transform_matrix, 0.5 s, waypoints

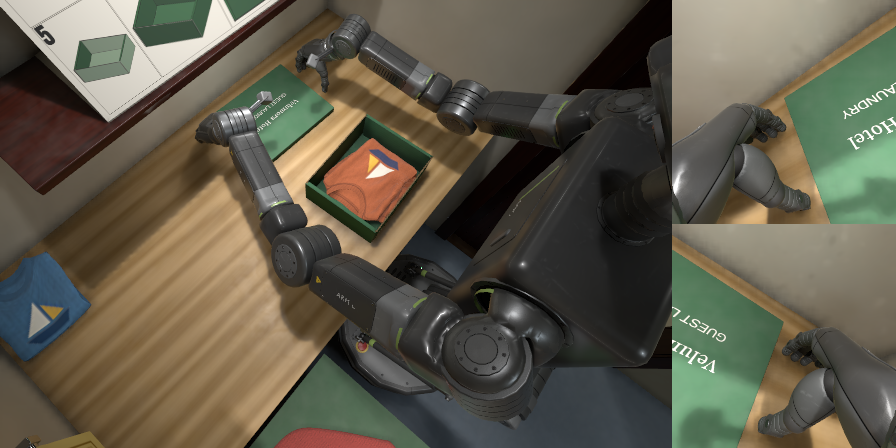R 669 -221 34, 0 6 -100, 99 -12 -1, 83, tips 15 -2 124, 21 96 125, 4 96 125, -12 97 121, -27 97 106. L 688 86 35, -1 -6 -100, -100 0 1, 84, tips 15 3 125, 21 -96 126, 4 -96 126, -13 -96 122, -27 -97 106. Base. Camera 179 350 857, 18 -31 -93, -77 -63 6
right matrix: 0.123 0.992 -0.004 0.669 0.991 -0.122 0.055 -0.221 0.054 -0.011 -0.998 0.034; gripper: 0.083; thumb: 0.015 -0.002 0.124; index: 0.021 0.096 0.125; middle: 0.004 0.096 0.125; ring: -0.012 0.097 0.121; little: -0.027 0.097 0.106
left matrix: -0.002 -1.000 -0.010 0.688 -0.998 0.003 -0.056 0.086 0.056 0.010 -0.998 0.035; gripper: 0.084; thumb: 0.015 0.003 0.125; index: 0.021 -0.096 0.126; middle: 0.004 -0.096 0.126; ring: -0.013 -0.096 0.122; little: -0.027 -0.097 0.106
base: 0.000 0.000 0.000

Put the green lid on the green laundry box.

right matrix: 0.123 0.992 0.002 0.671 0.991 -0.123 0.054 -0.220 0.054 -0.005 -0.999 0.028
left matrix: -0.002 -1.000 -0.003 0.690 -0.999 0.002 -0.054 0.086 0.054 0.003 -0.999 0.028
